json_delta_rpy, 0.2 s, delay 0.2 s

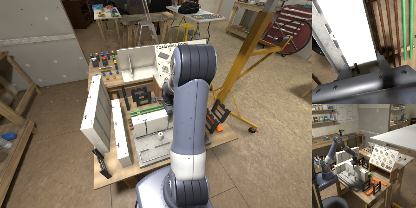R 457 -117 184, 0 0 -100, 100 -4 0, 57. Base. Head -20 47. Camera 16 125 821, 64 -24 -73, -35 -94 0

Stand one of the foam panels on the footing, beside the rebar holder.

{"arm": {"position": {"x": 0.8, "y": 0.2, "z": -4.0}, "rotation": {"roll": -0.5, "pitch": 0.2, "yaw": 0.0}, "grip": 0.40}}
